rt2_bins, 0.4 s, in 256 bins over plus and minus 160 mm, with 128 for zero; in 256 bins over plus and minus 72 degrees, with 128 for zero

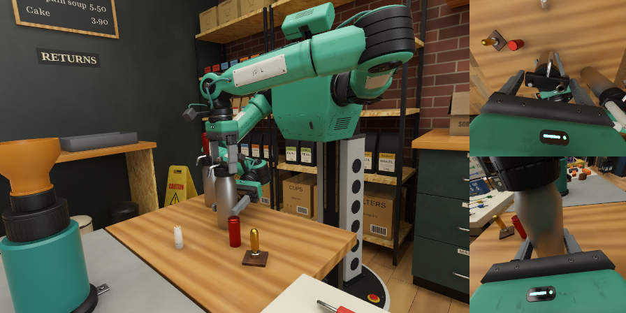R 595 180 53, 87 42 -26, 44 -90 0, 58. L 588 176 175, 0 1 -100, -5 -100 -1, 96. Base. Camera 907 788 323, -49 -85 -18, -86 51 -6

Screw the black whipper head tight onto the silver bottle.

0 128 128 128 128 128 128 143 127 129 128 127 128 140 4 128 128 128
